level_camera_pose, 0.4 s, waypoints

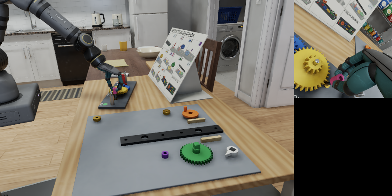R -148 300 835, 0 100 0, 98 0 -21, 9, tips 12 27 104, 20 47 105, 5 50 105. Base. Camera 363, -2 39 92, 100 4 0
R463575459500600500598500479009t500500500i500500500m500500500 B500500500

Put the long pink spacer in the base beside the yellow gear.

R463581459500600500598500479000t502514495i498492497m500494498
